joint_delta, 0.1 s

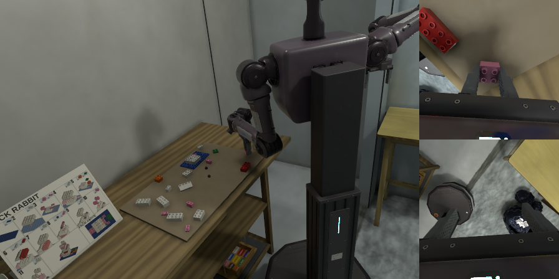R joints 0 113 -14 107 -70 18 108, 369 -492 298, 0 0 -100, 0 -100 0, 110. L joints -5 -9 14 101 -66 -98 -33, 389 199 59, 0 0 -100, 99 12 0, 31. Torso joints 856. Base. Camera -957 487 864, 89 -6 -46, -15 -98 -15

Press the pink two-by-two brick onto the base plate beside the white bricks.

R498500502501500500502500 L524484592506525485446489 B500500500
